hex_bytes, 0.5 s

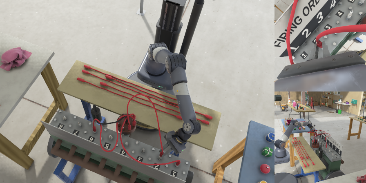R 189 1295 375, -54 77 -34, -54 -1 84, 17. Base. Camera 1419, 4 87 50, 100 -4 0

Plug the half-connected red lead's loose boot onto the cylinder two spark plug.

80B7F681181881F7ECFF2800800800
